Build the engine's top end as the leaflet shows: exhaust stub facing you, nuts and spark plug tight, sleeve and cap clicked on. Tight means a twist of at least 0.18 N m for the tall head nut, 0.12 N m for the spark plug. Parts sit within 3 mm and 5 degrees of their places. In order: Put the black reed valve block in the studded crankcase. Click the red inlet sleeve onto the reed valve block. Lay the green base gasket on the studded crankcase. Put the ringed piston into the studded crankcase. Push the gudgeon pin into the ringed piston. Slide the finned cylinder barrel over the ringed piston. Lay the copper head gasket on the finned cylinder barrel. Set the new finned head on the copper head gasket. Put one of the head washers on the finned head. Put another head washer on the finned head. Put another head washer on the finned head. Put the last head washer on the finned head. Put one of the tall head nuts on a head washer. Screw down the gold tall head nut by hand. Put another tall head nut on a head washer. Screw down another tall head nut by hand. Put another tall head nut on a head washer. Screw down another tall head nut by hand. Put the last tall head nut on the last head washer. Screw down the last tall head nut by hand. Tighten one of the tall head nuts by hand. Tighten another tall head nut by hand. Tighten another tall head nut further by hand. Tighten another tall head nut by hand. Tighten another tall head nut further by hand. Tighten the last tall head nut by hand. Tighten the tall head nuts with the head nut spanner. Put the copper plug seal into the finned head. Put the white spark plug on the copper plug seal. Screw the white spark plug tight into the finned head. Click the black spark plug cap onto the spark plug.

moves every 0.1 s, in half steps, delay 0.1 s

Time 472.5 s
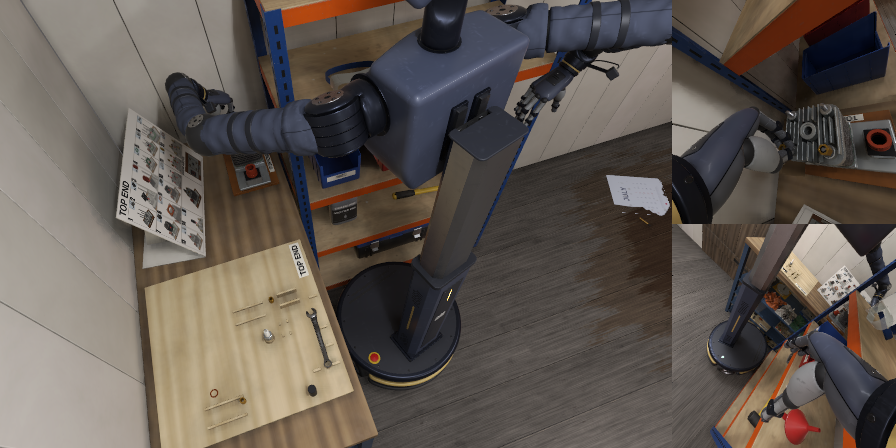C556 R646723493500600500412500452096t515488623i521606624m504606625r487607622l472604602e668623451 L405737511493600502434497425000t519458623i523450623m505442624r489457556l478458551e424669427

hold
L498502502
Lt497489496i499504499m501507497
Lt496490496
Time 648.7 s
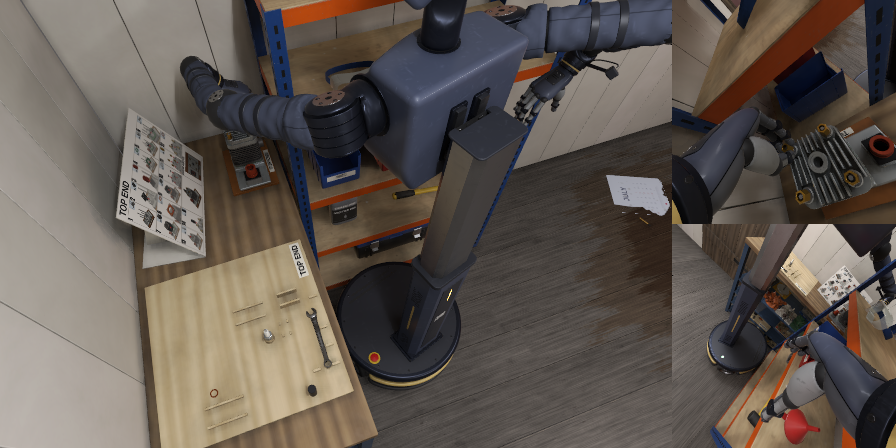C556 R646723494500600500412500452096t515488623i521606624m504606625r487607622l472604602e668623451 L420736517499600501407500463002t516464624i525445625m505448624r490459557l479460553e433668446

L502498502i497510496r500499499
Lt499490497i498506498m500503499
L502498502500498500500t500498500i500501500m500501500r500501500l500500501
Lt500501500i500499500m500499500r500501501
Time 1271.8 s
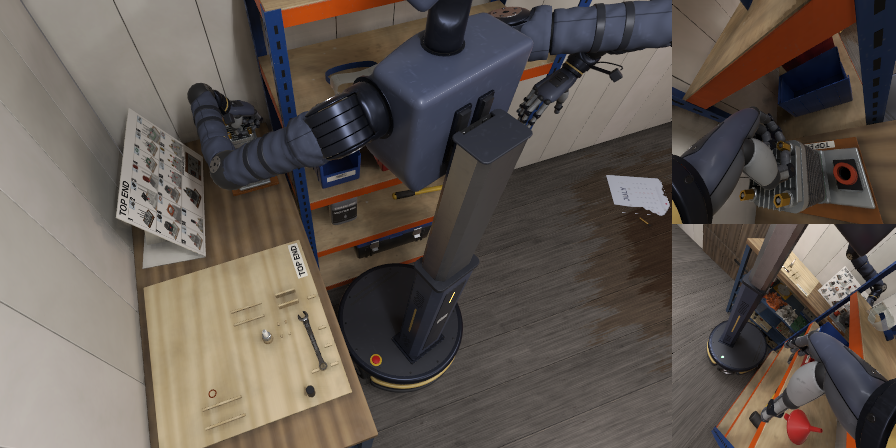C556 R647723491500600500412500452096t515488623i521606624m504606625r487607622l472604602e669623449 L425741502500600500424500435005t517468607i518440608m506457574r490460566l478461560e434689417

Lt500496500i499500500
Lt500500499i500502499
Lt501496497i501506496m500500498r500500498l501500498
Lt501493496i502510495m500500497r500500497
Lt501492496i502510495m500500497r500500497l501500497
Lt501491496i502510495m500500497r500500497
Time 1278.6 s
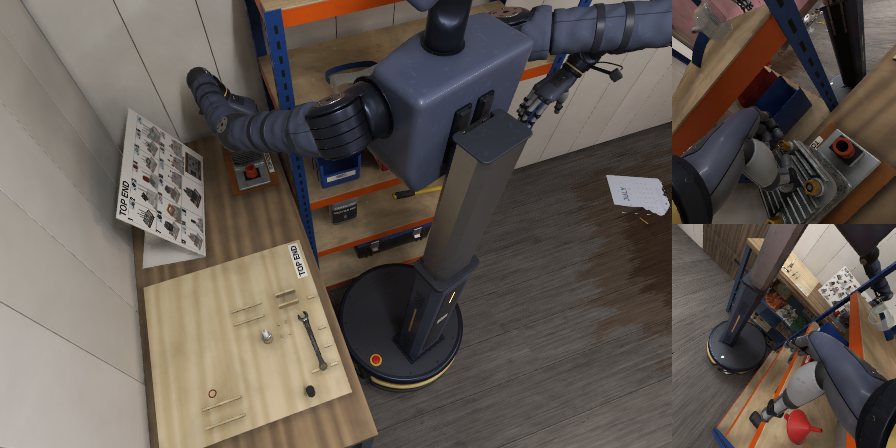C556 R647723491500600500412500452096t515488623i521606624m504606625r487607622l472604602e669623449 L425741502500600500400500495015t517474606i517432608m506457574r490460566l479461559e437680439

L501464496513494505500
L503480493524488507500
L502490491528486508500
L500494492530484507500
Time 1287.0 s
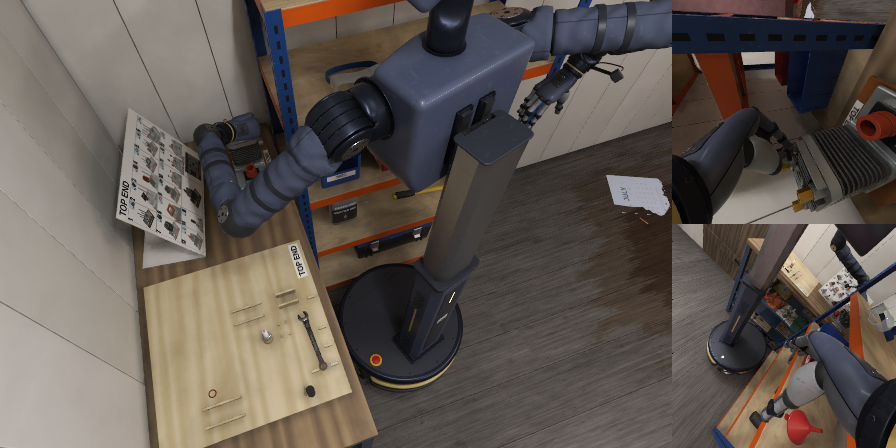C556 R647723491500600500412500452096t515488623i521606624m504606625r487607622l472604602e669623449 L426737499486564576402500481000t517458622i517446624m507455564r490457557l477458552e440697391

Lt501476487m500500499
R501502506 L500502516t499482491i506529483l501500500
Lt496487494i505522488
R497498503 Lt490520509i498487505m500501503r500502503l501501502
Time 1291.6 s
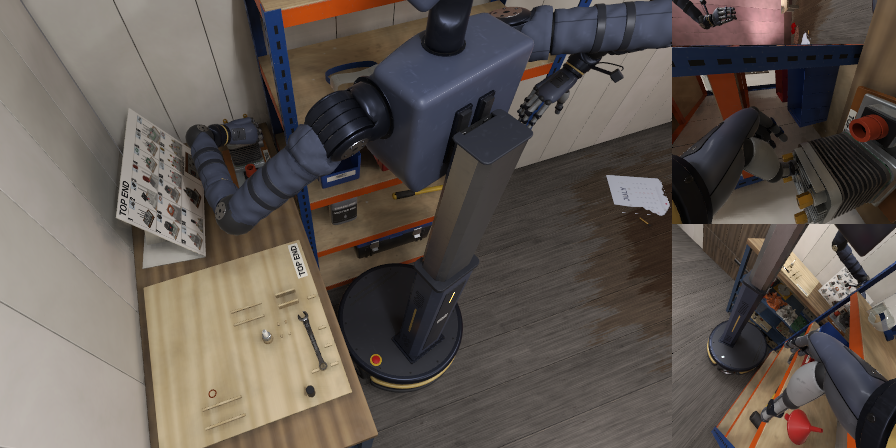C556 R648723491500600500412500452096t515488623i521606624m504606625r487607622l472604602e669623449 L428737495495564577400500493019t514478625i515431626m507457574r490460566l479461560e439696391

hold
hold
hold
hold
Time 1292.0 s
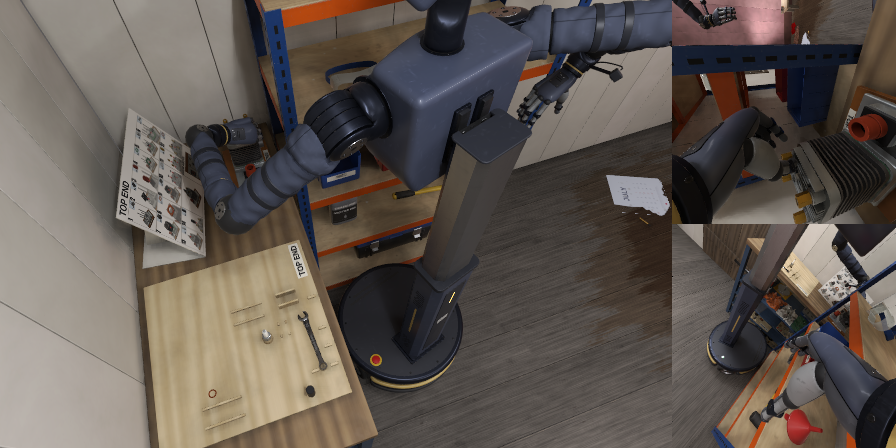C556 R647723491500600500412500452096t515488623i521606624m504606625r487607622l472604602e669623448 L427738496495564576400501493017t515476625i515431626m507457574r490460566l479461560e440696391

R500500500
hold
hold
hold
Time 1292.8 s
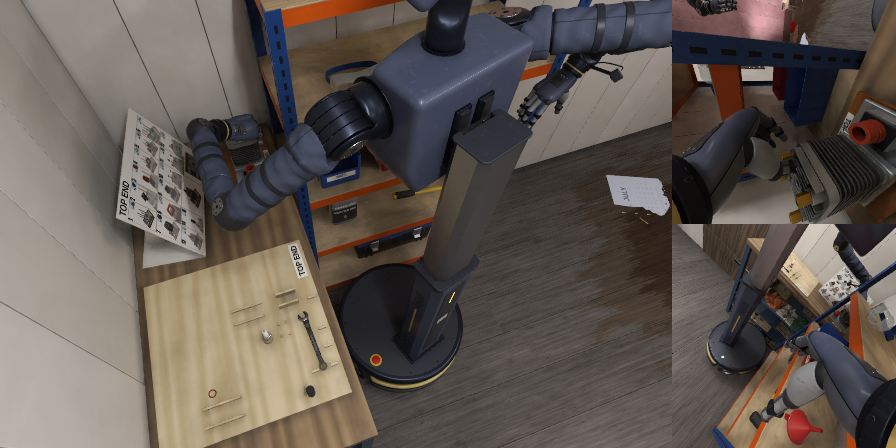C556 R647723491500600500412500452096t515488623i521606624m504606625r487607622l472604602e669623449 L427738496492573568401501487017t515476625i515431626m507457574r490460566l479461560e438695392

L500496510472486496500
L498496509472486494500
L498496509472486494500
L498496511472486494500
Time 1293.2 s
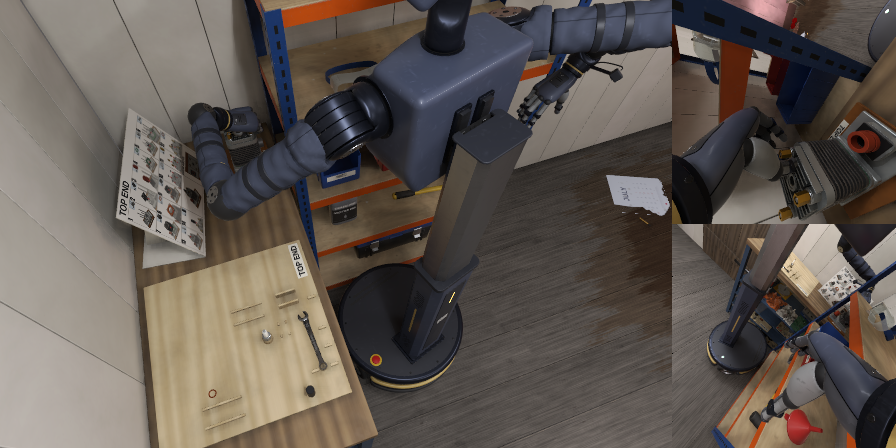C556 R647723491500600500412500452096t515488623i521606624m504606625r487607622l472604602e669623449 L427737498489586550403501477017t515476625i515431626m507457574r490460566l479461560e435692398

L496496511472486492500
L498496511473486492500
L498498511473486492500
L496498511473486490500
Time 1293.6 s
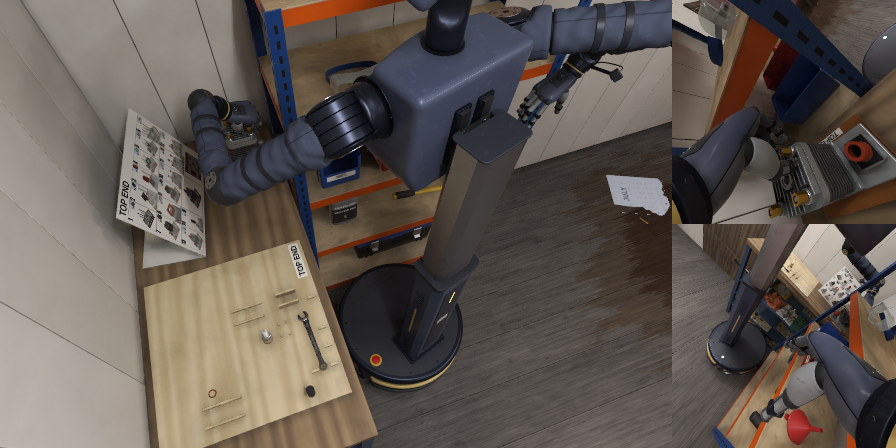C556 R647723491500600500412500452096t515488623i521606624m504606625r487607622l472604602e669623449 L426737499490595530406500466017t515476625i515431626m507457574r490460566l479461560e433690406

L496498511473486490500
L496498511473486490500
L496498509473486488500
L498498509477486489500
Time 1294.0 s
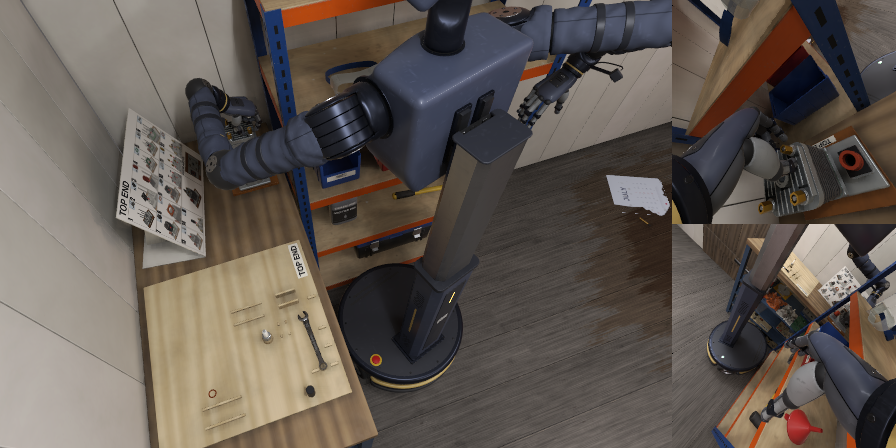C556 R647723491500600500412500452096t515488623i521606624m504606625r487607622l472604602e669623448 L426737501496600509410500456017t515476625i515431626m507457574r490460566l479461560e433687416

L499500506486492493500
hold
hold
hold
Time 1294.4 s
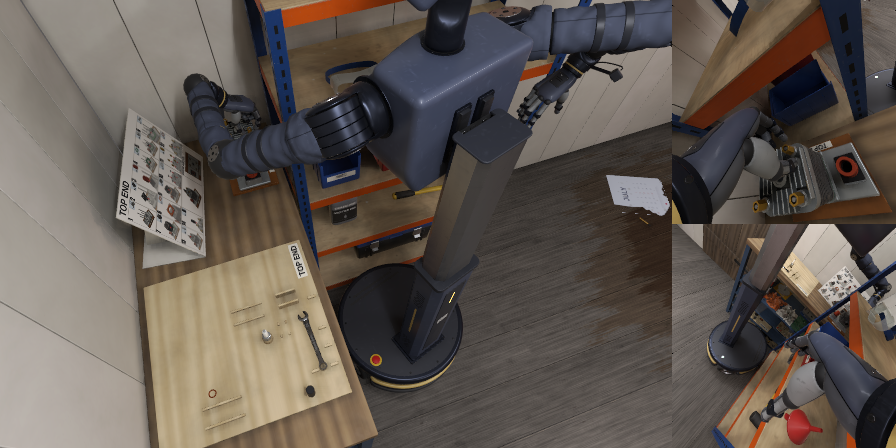C556 R647723491500600500412500452096t515488623i521606624m504606625r487607622l472604602e669623448 L426737502501600500412501452017t515476625i515431626m507457574r490460566l479461560e433685422

hold
hold
hold
hold
hold
L500500500
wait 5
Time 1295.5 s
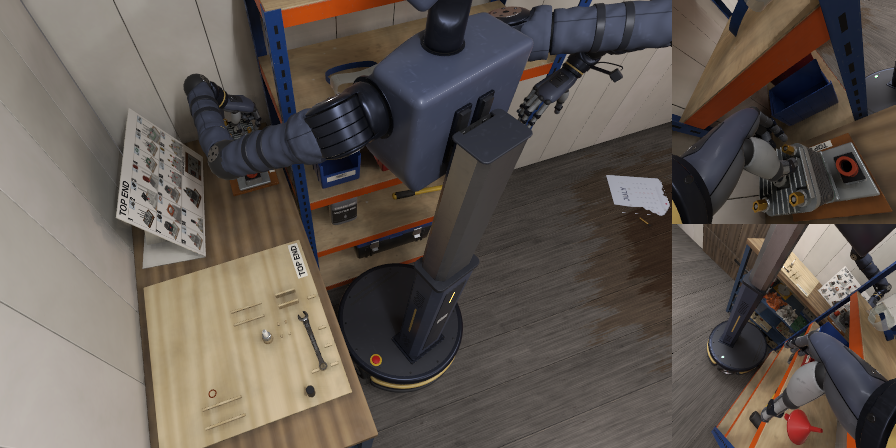C556 R647723491500600500412500452096t515488623i521606624m504606625r487607622l472604602e669623449 L426737502500600500412501452017t515476625i515431626m507457574r490460566l479461560e433685422

L500500500500490500500
L500500500500480500500
L500500498500476500500
L499500496498478500500
L500500498
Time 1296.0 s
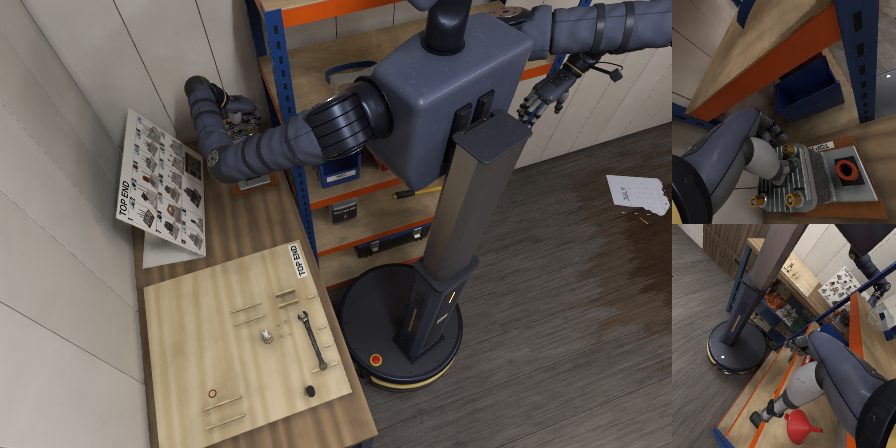C556 R647723491500600500412500452096t515488623i521606624m504606625r487607622l472604602e669623449 L426737502500600500419500442017t515476625i515431626m507457574r490460566l479461560e433686418

L500500500500496500500
hold
hold
hold
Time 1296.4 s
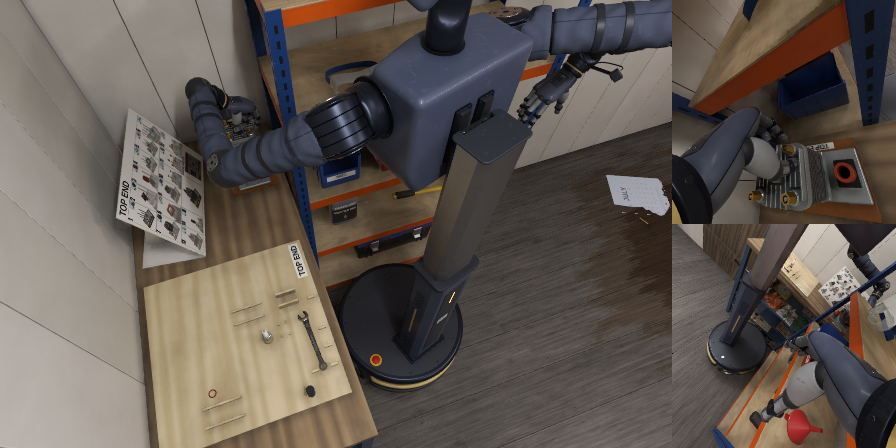C556 R647723491500600500412500452096t515488623i521606624m504606625r487607622l472604602e669623449 L426737501500600499422500437017t515476625i515431626m507457574r490460566l479461560e433687417

hold
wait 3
Lt500493500i500506500
hold
Lt500494500i500507500
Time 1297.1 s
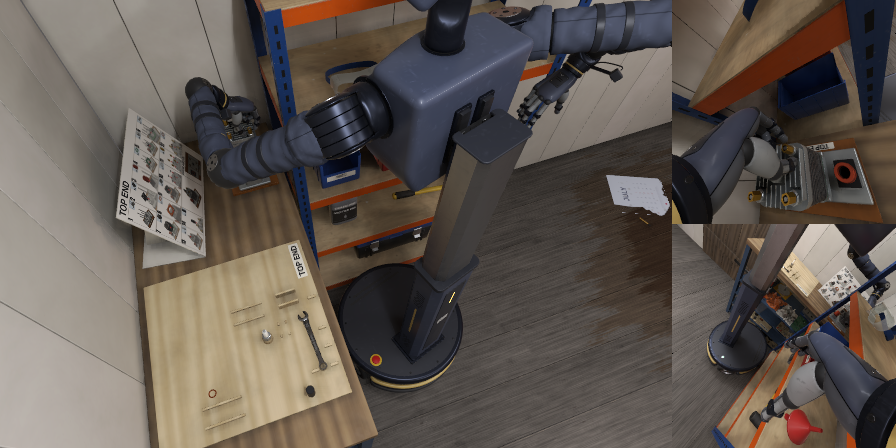C556 R647723491500600500412500452096t515488623i521606624m504606625r487607622l472604602e669623449 L426737501500600499422500437012t515472625i515434626m507457574r490460566l479461560e433687417

Lt500494500i501507500
Lt500494500i501507500
Lt500494499i501507499
Lt500497499i500503499
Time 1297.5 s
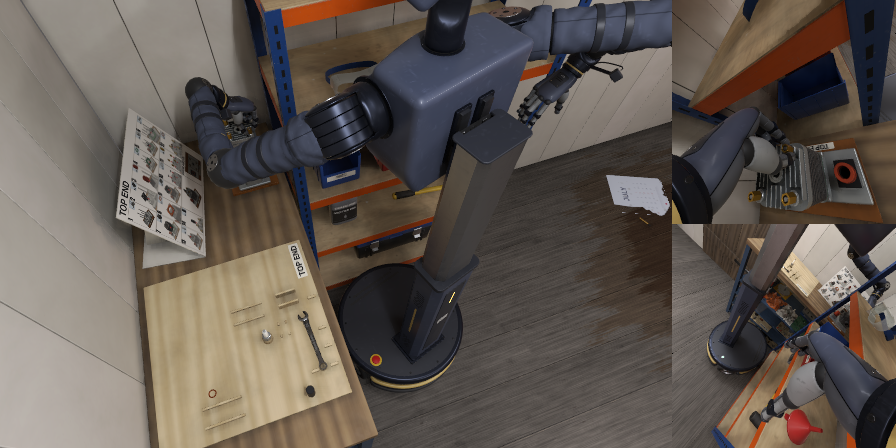C556 R647723491500600500412500452096t515488623i521606624m504606625r487607622l472604602e669623449 L426737501500600500422500437002t515466625i516440626m507457574r490460566l479461560e433687417

L500500500t500494498i501507498r500499499
Lt501490496i502511496m500500497r500500497l500500498
Lt501487496i502514495l501500497
Lm500500497r500500497
Lm500500497r500500497l501499497
Lm500500497r500500497
Lm500500497r500500497l500500498
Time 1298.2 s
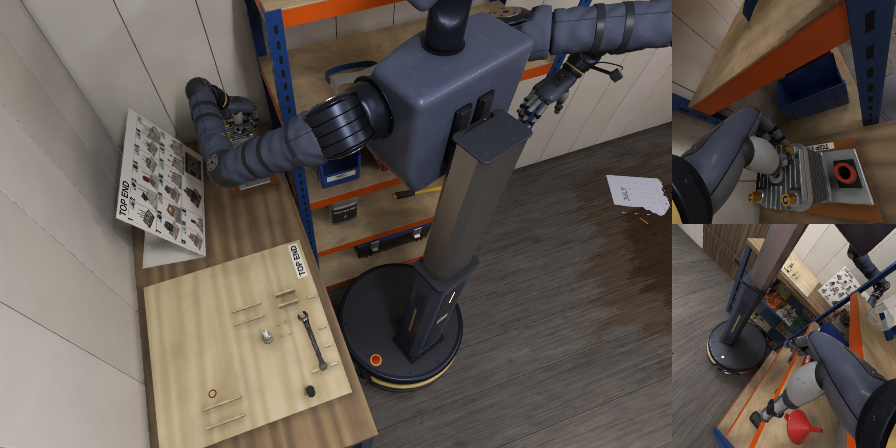C556 R647723491500600500412500452096t515488623i521606624m504606625r487607622l472604602e669623449 L426737501500600499422500437001t515465625i516442626m507456570r490460562l479461556e433687417

Lm500500497r500499497l500500498
hold
Lm500500497r500499498l500499498
L500498500500508500500t502478492i504522491m500499498r500499499
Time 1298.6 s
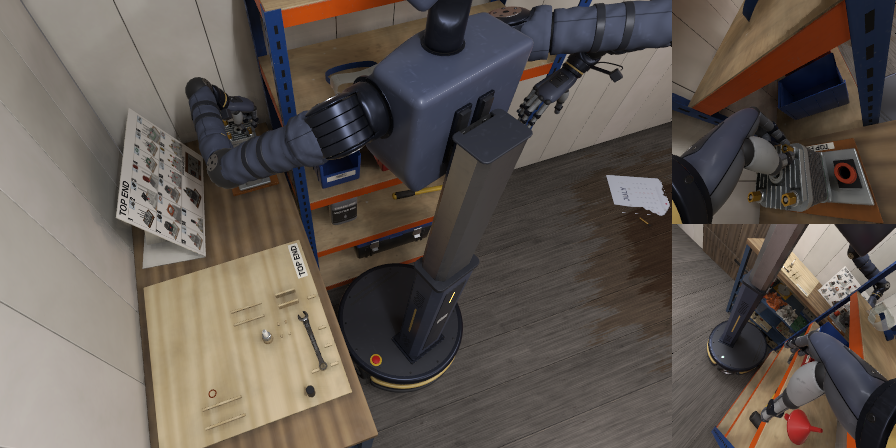C556 R647723491500600500412500452096t515488623i521606624m504606625r487607622l472604602e669623449 L426737501500600500422500437001t515465625i516442626m507456566r490459559l479460553e433687417

L500498500500522500500t504465483i507534482l500499499
L500500500500534500500t506460478i509539476m500499499r500499499
L502498500500538500500i508539476l500499499
L502498500500528500500m499500499
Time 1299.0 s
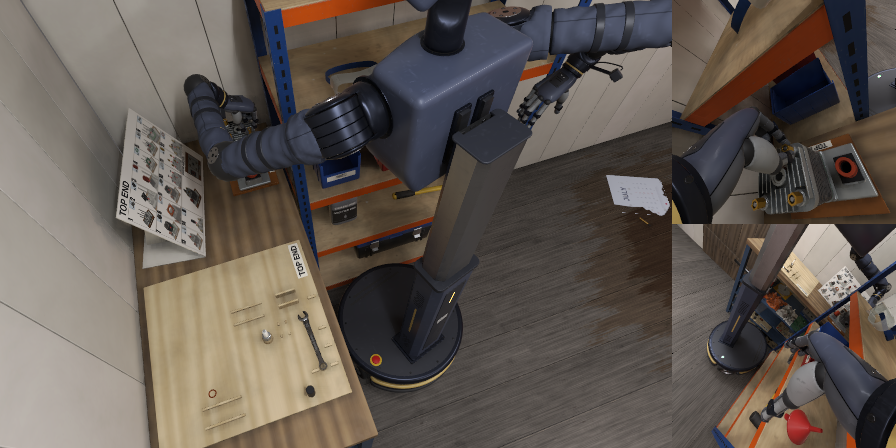C556 R647723491500600500412500452096t515488623i521606624m504606625r487607622l472604602e669623449 L426737502500600500412500453000t517463624i516442626m507455564r490458557l478459552e433686421

L501498498500514500500t503461478m499500499r499499499
L501498498
hold
hold
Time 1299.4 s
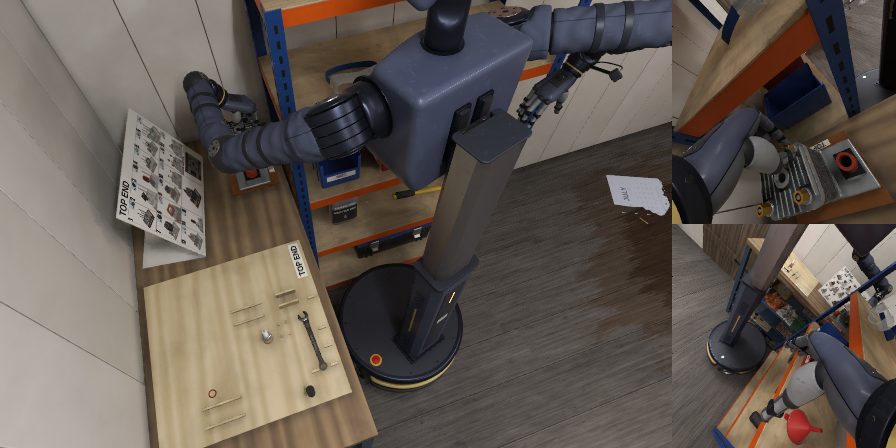C556 R647723491500600500412500452096t515488623i521606624m504606625r487607622l472604602e669623448 L426737502500600500408500461000t518463624i516442626m507455563r490458556l477458551e434684425

hold
hold
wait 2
L501498498500502500500t501461478i508540475r500499499
L501498498500514500500
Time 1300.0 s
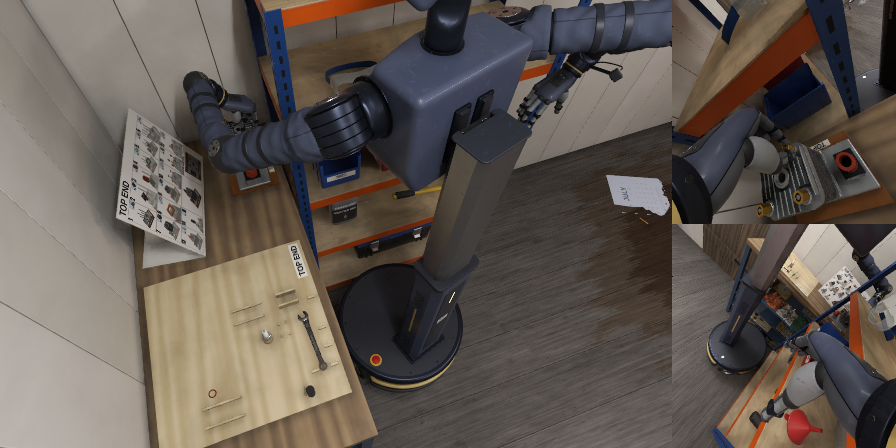C556 R647723491500600500412500452096t515488623i521606624m504606625r487607622l472604602e669623449 L425737502500600500408500461000t518463624i516442626m507455563r490457556l477458551e434684425

L502500500500526500500
L501500498498532500500t502465480i508541474
L503502497498530500500t504464479i508537477
L503504497498520500500
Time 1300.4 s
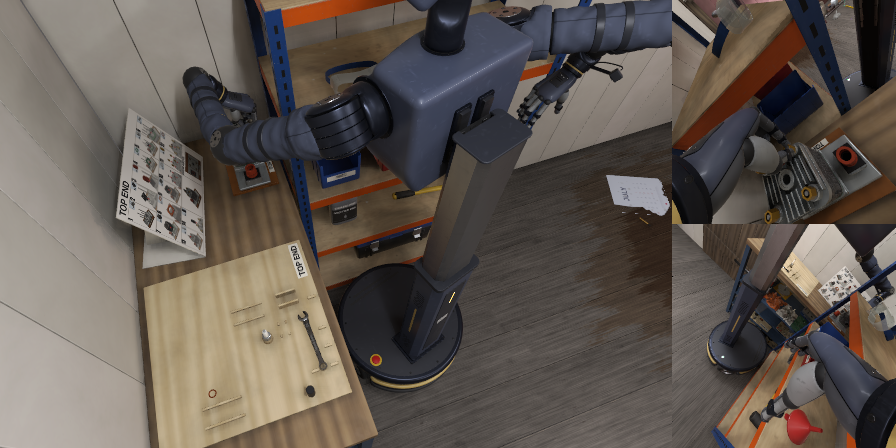C556 R647723491500600500412500452096t515488623i521606624m504606625r487607622l472604602e669623449 L425736502500600500402500479000t517460623i517445625m507455563r490457556l477458551e434682430

hold
hold
hold
hold
hold
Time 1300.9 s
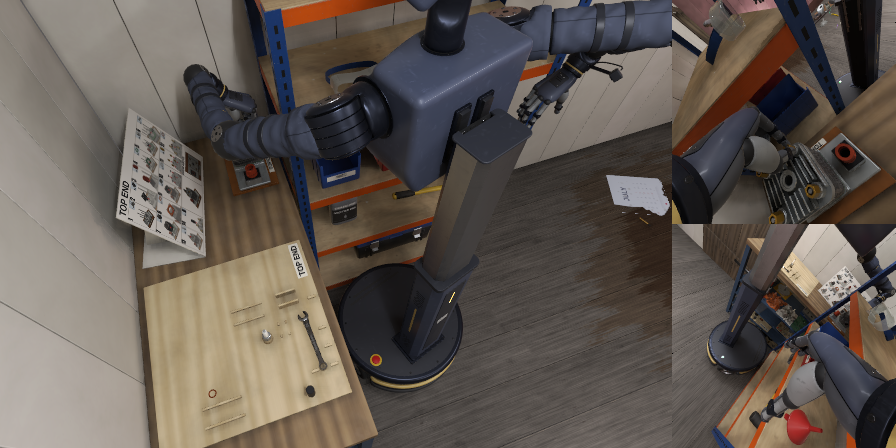C556 R647723491500600500412500452096t515488623i521606624m504606625r487607622l472604602e669623449 L426736502500600500401500485000t520460623i516444625m507455563r490457556l477458551e435680433

hold
L500500498500500500500i508537476
hold
hold
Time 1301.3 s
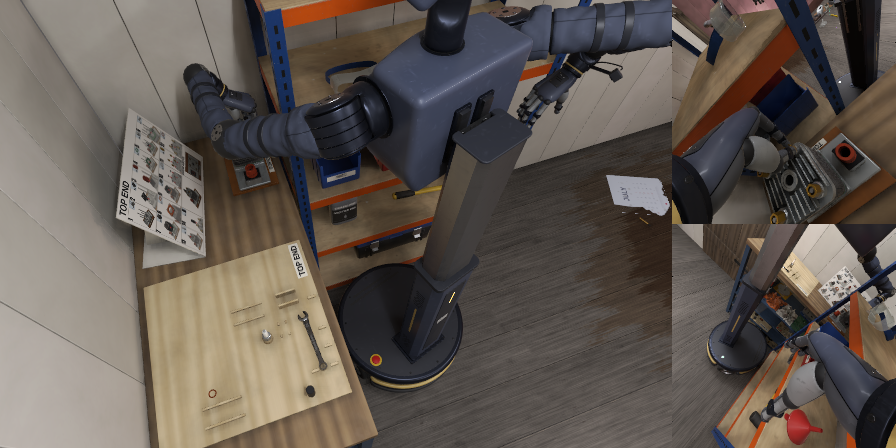C556 R647723491500600500412500452096t515488623i521606624m504606625r487607622l472604602e669623449 L425736502500600500401500485000t521460623i516444625m507455563r490457556l477458551e435680433

hold
Lt500467481i508536478
Lt497481491i504521489m499501503r500502503l502501503
L501504496t494504499i500497498m499502508r500501506l501501504
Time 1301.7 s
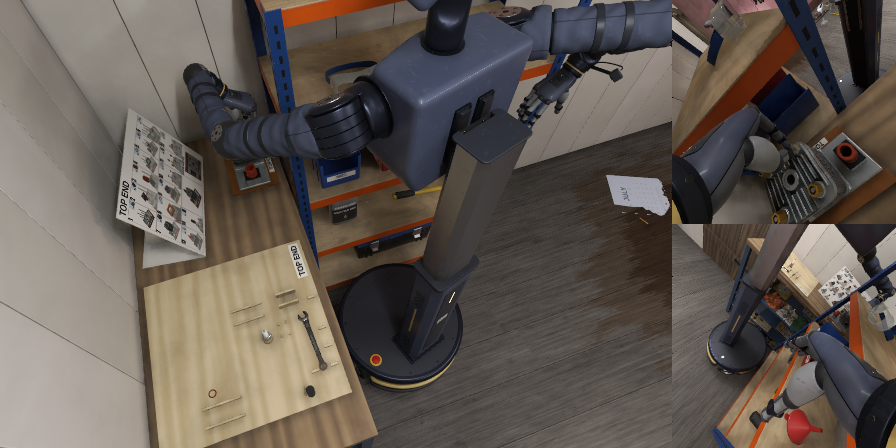C556 R647723491500600500412500452096t515488623i521606624m504606625r487607622l472604602e669623448 L425736502500600501401500485000t522460623i516446625m507455563r490457556l477458551e435680433

Lt493515501i499485500m499500508r500502508l502502506
Lt494514501i499485501m499500506l501501505
Li498487501m500500504r500501504l501501504
Li499496501m500500502
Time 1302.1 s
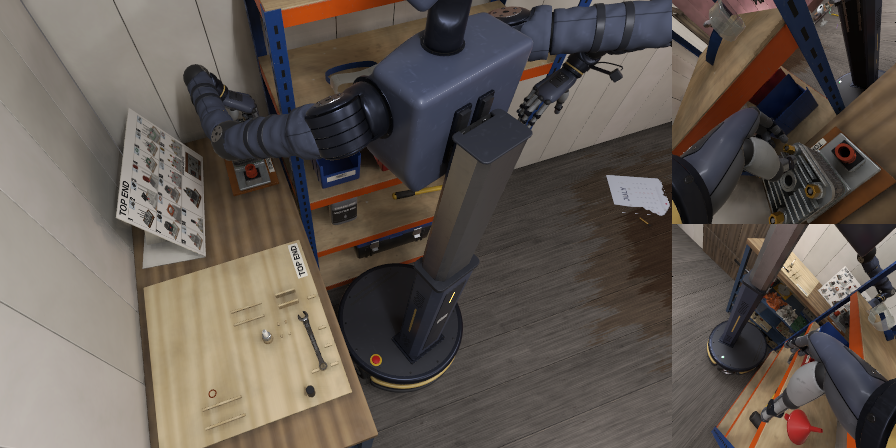C556 R647723491500600500412500452096t515488623i521606624m504606625r487607622l472604602e669623449 L426736502500600500401500485014t515474624i516432625m506456573r490459564l478460558e435681433

Lm500500501
Li500501500
hold
Li500501500
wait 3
L501474498500498500500
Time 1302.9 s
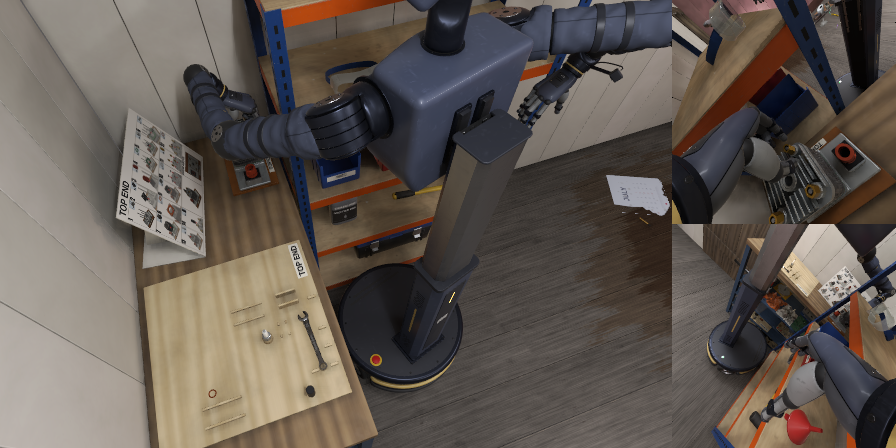C556 R647723491500600500412500452096t515488623i521606624m504606625r487607622l472604602e669623449 L426736502500600500401500485018t515476624i515430626m506456574r490459565l479461560e435680433

L501452496498492500500
L501462494500480500500
L502486491500468500500
L502498489500464500500
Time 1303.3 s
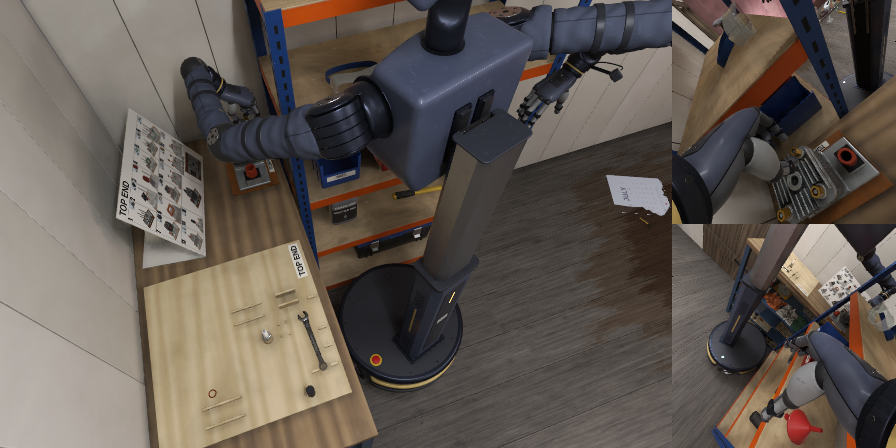C556 R647723491500600500412500452096t515488623i521606624m504606625r487607622l472604602e669623449 L426729501500600500403500478018t515476624i515430626m506456574r490459565l479461560e433680429

L499500488500464500500
L499502486500462498500
L500502484500462498500
L502502481502464500500
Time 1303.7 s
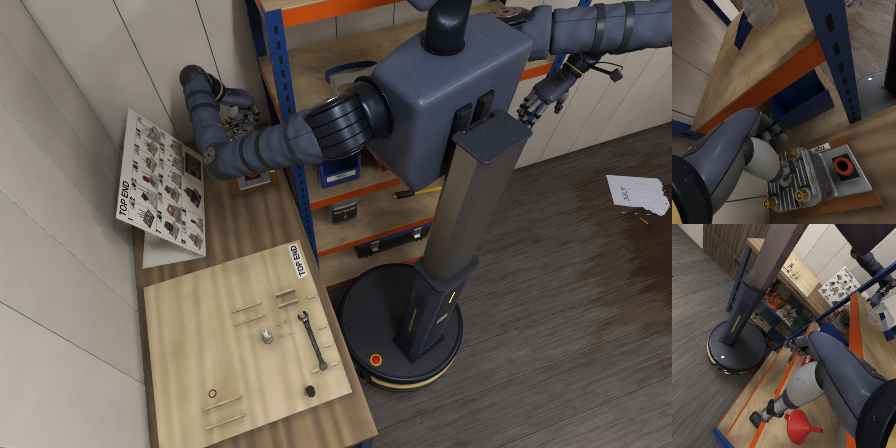C556 R647723491500600500412500452096t515488623i521606624m504606625r487607622l472604602e669623449 L426729499500600499413500451018t515476624i515430626m506456574r490459565l479461560e432684418

L501504477502464500500
L500506475500462500500
L500506473500462500500
L501506471500464500500
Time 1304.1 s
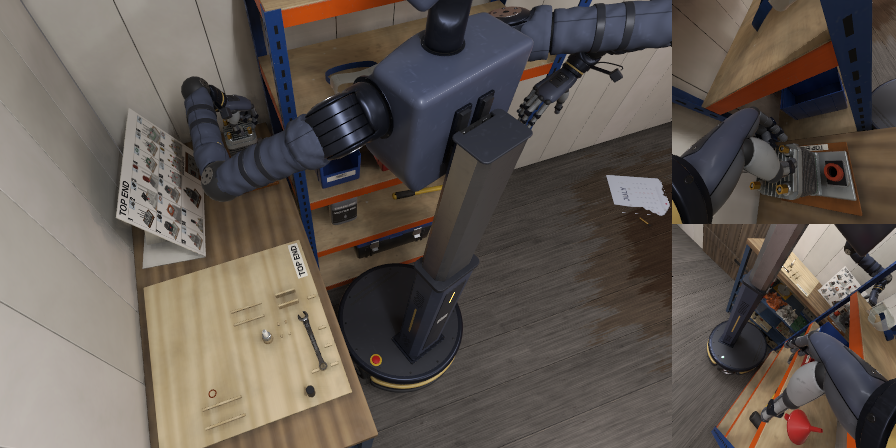C556 R647723491500600500412500452096t515488623i521606624m504606625r487607622l472604602e669623449 L426730494500600500430500429018t515476624i515430626m506456574r490459565l479461560e432687406

L501506471500464500500e500498436
L503508469500462500500
L504508464500462500500
L504508462502464500500
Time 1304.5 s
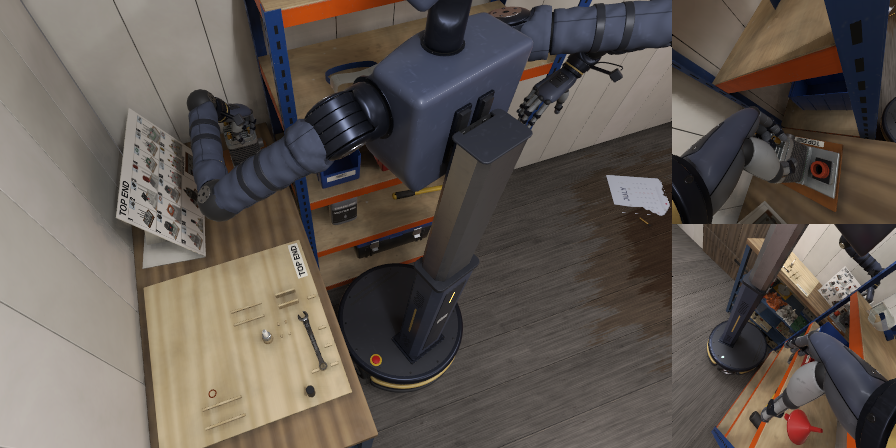C556 R647723491500600500412500452096t515488623i521606624m504606625r487607622l472604602e669623449 L427731488500600500452500412018t515476624i515430626m506456574r490459565l479461560e432687392

L503510460500464500500
L505512458500462500500
L506514455500462500500
L506514454500464500500
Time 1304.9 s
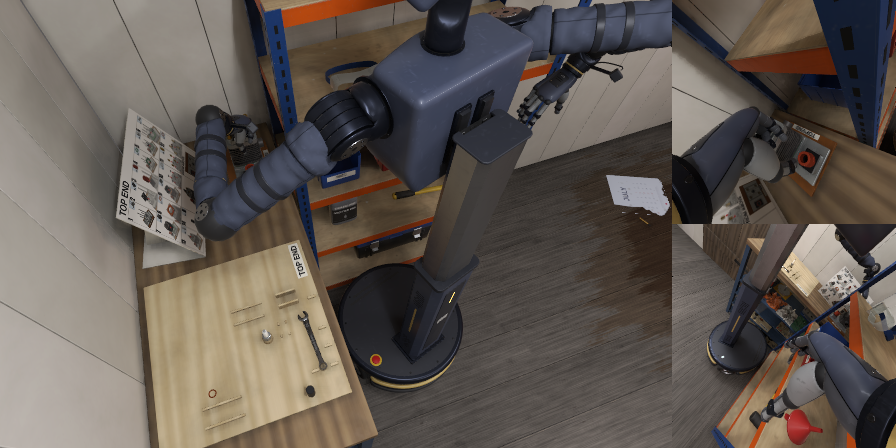C556 R647723491500600500412500452096t515488623i521606624m504606625r487607622l472604602e669623448 L428734479500600500479500402018t515476624i515430626m506456574r490459565l479461560e434685378

L505514452500464500500
L506516447500462500500
L508516445500462500500
L509516442500464500500
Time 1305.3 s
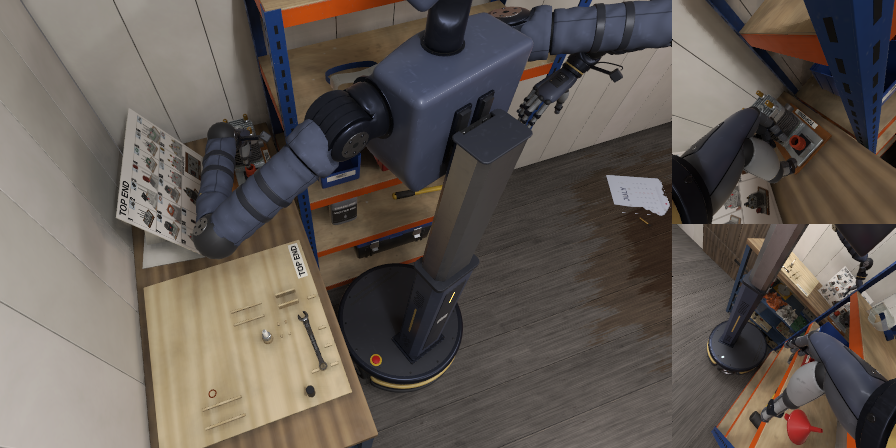C556 R647723491500600500412500452096t515488623i521606624m504606625r487607622l472604602e669623448 L429737468500600500507500400018t515476624i515430626m506456574r490459565l479461560e437681365

L509518440500464500500
L510520436500462500500
L513522433500462500500e547502446
L515524431500462500500e559510443
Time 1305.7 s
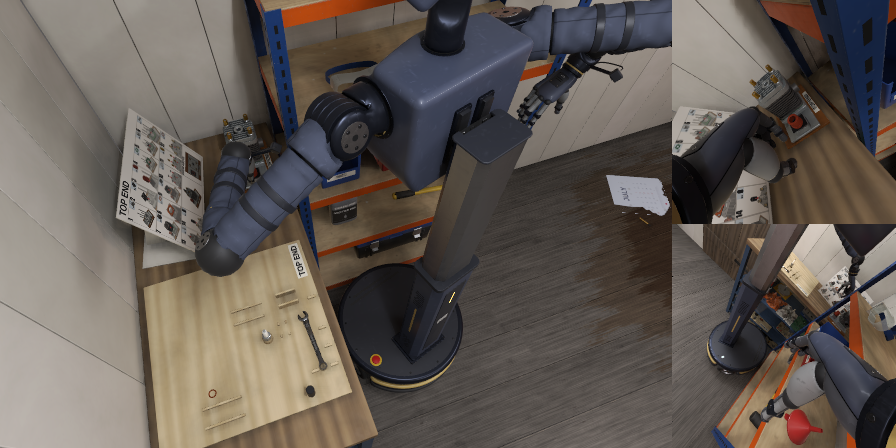C556 R647723491500600500412500452096t515488623i521606624m504606625r487607622l472604602e669623448 L431740455500600501534501406018t515476624i515430626m506456574r490459565l479461560e442676353

L514524427498462500500e571518445
L515524423498462500500
L516526418500462500500
L518526416500464500500
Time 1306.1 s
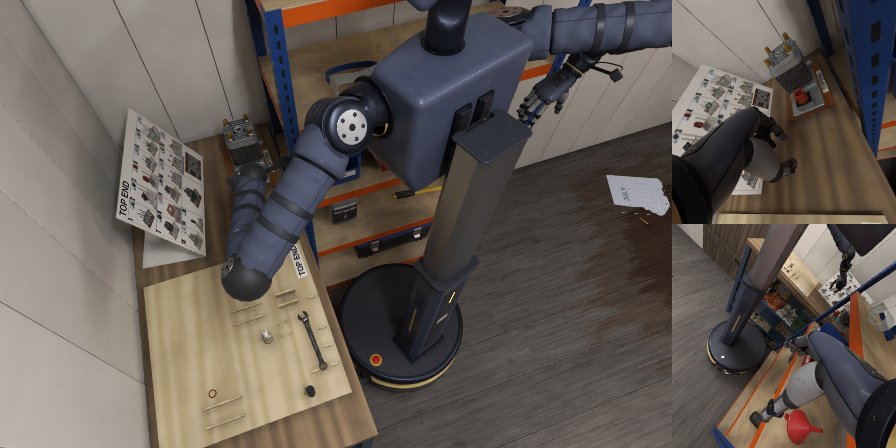C556 R647723491500600500412500452096t515488623i521606624m504606625r487607622l472604602e669623449 L434745442500600501556501417018t515476624i515430626m506456574r490459565l479461560e458679341

L519528414498464500500
L521526413498462500500
L521526415500462500500
L522524417500462500500
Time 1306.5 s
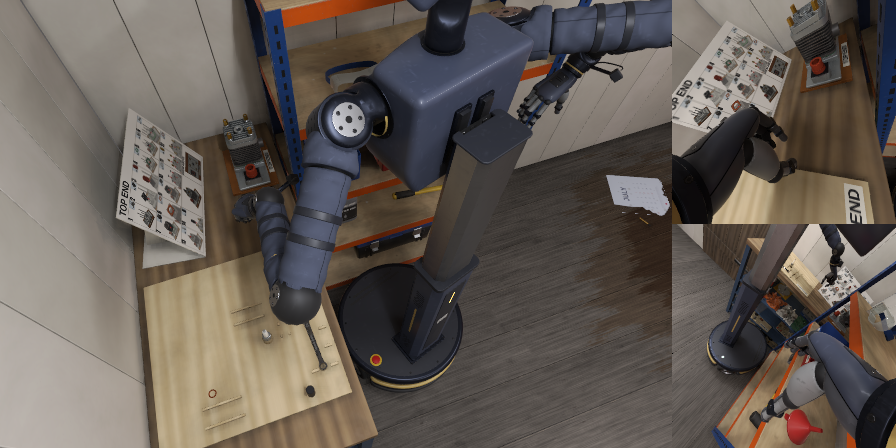C556 R647723491500600500412500452096t515488623i521606624m504606625r487607622l472604602e669623449 L438750423499600501577501436018t515476624i515430626m506456574r490459565l479461560e482681331

L523522421498462500500e604494488
L520518428498462500500e596494496
L517514432500464500500e594498505
L517512441500464500500e589504514
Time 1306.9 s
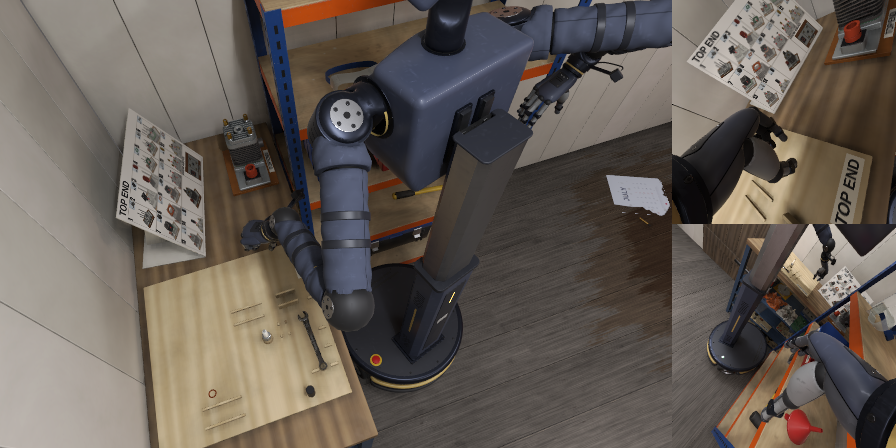C556 R648723491500600500412500452096t515488623i521606624m504606625r487607622l472604602e669623449 L443755404499600501593501464018t515476624i515430626m506456574r490459565l479461560e505680328

L517508449498462500500e579508521
L513504458498462500500
L511500467500464500500
L509498475500464500500
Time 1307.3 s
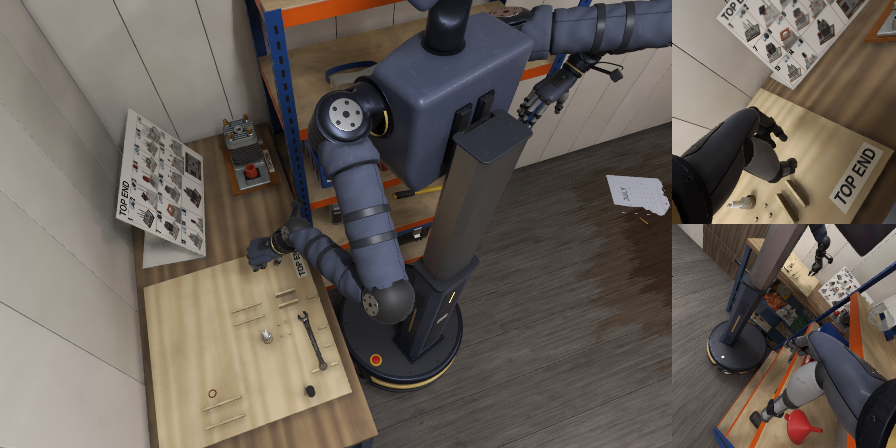C556 R648723491500600500412500452096t515488623i521606624m504606625r487607622l472604602e669623449 L447757392499600501600501491018t515476624i515430626m506456574r490459565l479461560e522681332

L508498480500464500500
L505500487498466500500
L502500491498470500500
L501502496500476500500
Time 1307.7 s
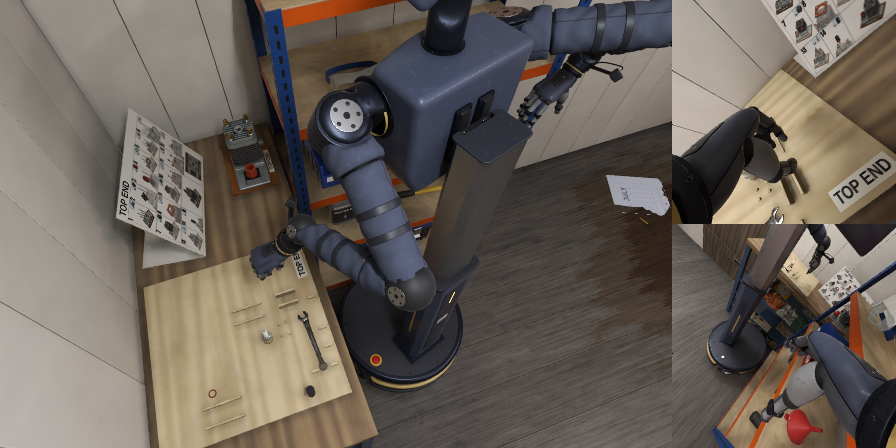C556 R647723491500600500412500452096t515488623i521606624m504606625r487607622l472604602e669623449 L449757387498600500598502518018t515476624i515430626m506456574r490459565l479461560e533686341

L500504498500482500500
L500502500500490500500
L500500500
hold
